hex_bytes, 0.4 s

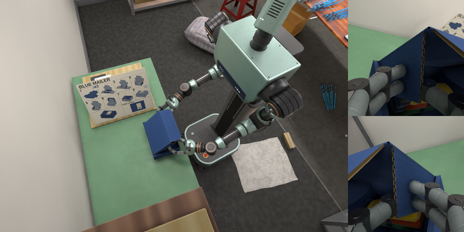R -63 1141 536, -68 23 -70, -62 33 71, 3, tips 0 -7 145, 12 12 146, -12 14 148. L 3 1143 344, -97 23 13, 5 -32 95, 3, tips 0 12 145, 12 -8 147, -12 -10 147. Base. Camera 2038, 2 90 43, 100 -2 0

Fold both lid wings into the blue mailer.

6E98667D67EB8976ADFFF8008008008008008008008008006E27A17CA82F87895CFFF800800800800800800800800800800800800
